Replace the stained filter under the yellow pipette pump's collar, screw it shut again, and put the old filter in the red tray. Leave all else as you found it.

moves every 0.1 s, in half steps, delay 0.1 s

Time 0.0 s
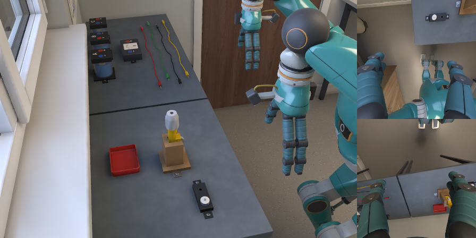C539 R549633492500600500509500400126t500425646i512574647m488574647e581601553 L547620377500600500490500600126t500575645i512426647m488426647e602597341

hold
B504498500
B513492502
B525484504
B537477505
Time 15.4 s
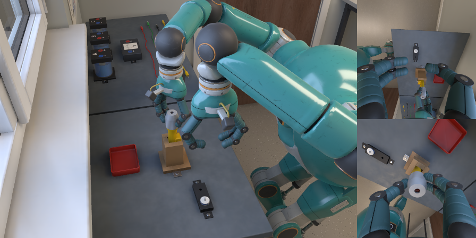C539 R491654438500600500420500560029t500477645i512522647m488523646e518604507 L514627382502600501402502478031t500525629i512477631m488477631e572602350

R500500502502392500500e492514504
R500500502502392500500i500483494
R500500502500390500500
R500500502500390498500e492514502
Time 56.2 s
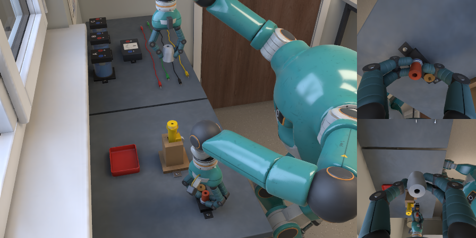C539 R487634499500600500596500528028t500476645i512522646m488522647e519607558 L512691396503600499416503554016t500518629i512485631m488485631e563622344

hold
hold
hold
L498484500t500491496
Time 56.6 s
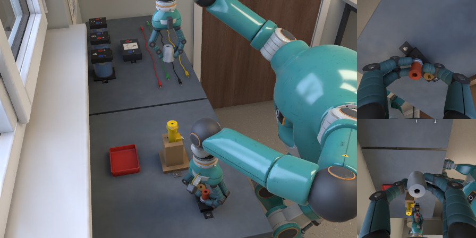C539 R487634499500600500596500528028t500476645i512522646m488522647e519607558 L512690396503600499416503554016t500518629i512485631m488485631e563622344

L498468502t500492497i500508496
L495450510t500493497m500507497
L491434518i500507496
L484418529m500506497
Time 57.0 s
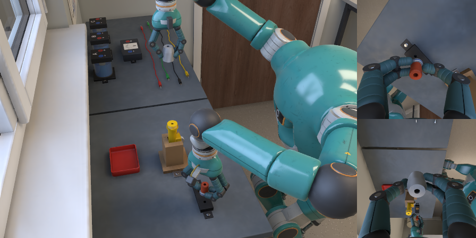C539 R487634499500600500596500528028t500476645i512522646m488522647e519607558 L512682397502600499416503554016t500519630i512485631m488486631e564620345

L480410539e472462533
L476404545e468454542
L473404549t500494497
L471412556
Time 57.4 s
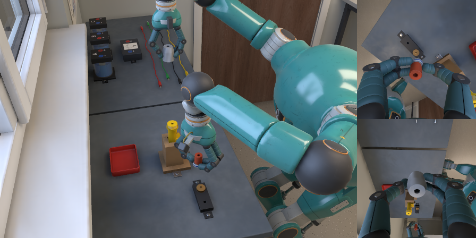C539 R487634499500600500596500528028t500476645i512522646m488522647e519607558 L507662406503600499416503554016t500519630i512485631m488486631e558613352

L466420564
L460440576
L455462584
L457482582e454480578
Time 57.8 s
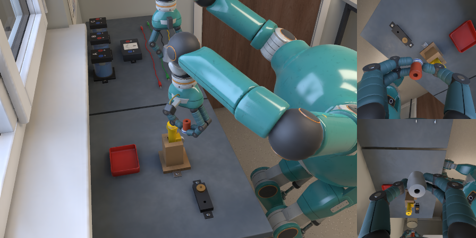C539 R487634499500600500596500528028t500476645i512522646m488522647e519607558 L501648418503600499416503554016t500519630i512485631m488486631e548605365

L462496574
L469506558
L476512545500498502500
L484518527
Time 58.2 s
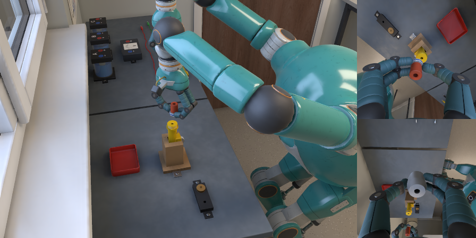C539 R487634499500600500596500528028t500476645i512522646m488522647e519607558 L492646435503600499416503554016t500519630i512485631m488486631e539603380

L493520512
L498514502
hold
hold
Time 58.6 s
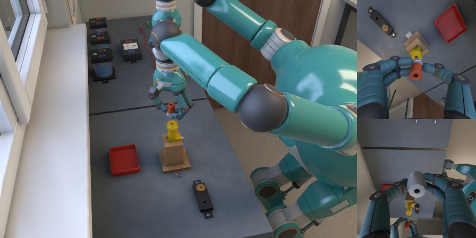C539 R487634499500600500596500528028t500476645i512522646m488522647e519607558 L490649438502600499415503553016t500519630i512485631m488486631e537604383

hold
L502506500
L502512500500502498500
L502516498
L502518500500500496500
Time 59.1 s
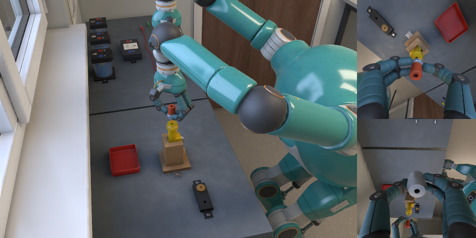C539 R487634499500600500596500528028t500476645i512522646m488522647e519607558 L491651438503600499416503554016t500519630i512485631m488486631e537605382

L502520500
L500520500
L500518498
L500514500
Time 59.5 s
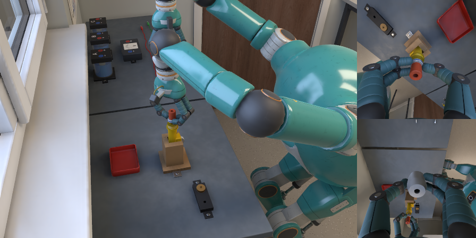C539 R487634499500600500596500528028t500476645i512522646m488522647e519607558 L491655438505600499416504553016t500519630i512485631m488486631e536606382

L500510500
L500508500
hold
hold
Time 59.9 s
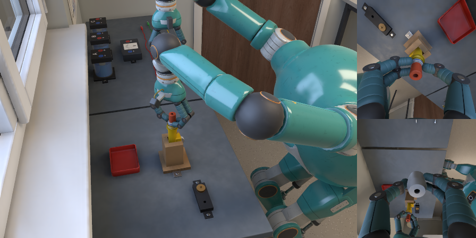C539 R487634499500600500596500528028t500476645i512522646m488522647e519607558 L491657437504600499416504553016t500519630i512485631m488486631e536607381

hold
Lt500496498i500504498m500503498
Lt500501500i500501500m500501500
Lt500502500i500498500m500498500
Lt500503500i500497500m500497500
Lt500504500i500495500m500495500
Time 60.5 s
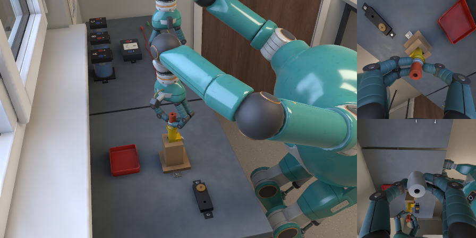C539 R487634499500600500596500528028t500476645i512522646m488522647e519607558 L491657437504600499416504553018t500520630i512485631m488485631e536608381

Lt500506500i500493500m500492500
Lt500503500
hold
hold
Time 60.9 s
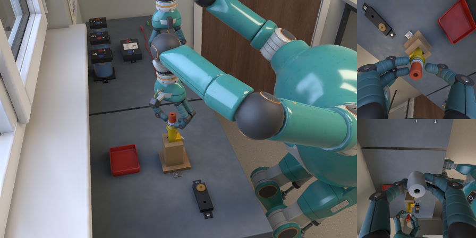C539 R487634499500600500596500528028t500476645i512522646m488522647e519607558 L491657437504600499416504553028t500524630i512479631m488479631e536608381

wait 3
L500492500
L500480500
L502460498
L502444492
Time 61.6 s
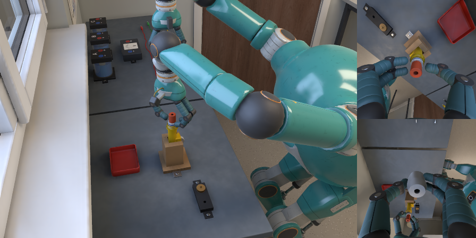C539 R487634499500600500596500528028t500476645i512522646m488522647e519607558 L491655437505600499416504553031t500525630i512477631m488476631e536607381

R500500492 L512444471e523474489
R501500478500498500500 L527462437500496500500
R502500458500494500500 L539482412500486500500
R503500438500490500500 L543496402498474500500
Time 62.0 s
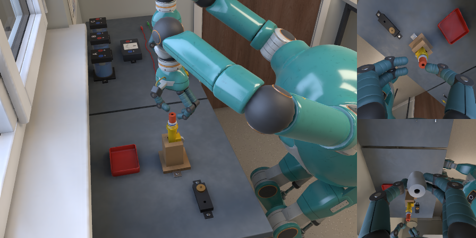C539 R487634498500600500596500528028t500476645i512522646m488522647e519607556 L494645431504600499415504552031t500525630i512477631m488476631e541603378

R504502420500488500500e485490439 L543510402498458500500
R505502406500486500500e486488423 L541522404500440500500
R506502394500486500500e487490409 L541536408500430500500
R506504390500484500500e489494401 L539552414498426500500
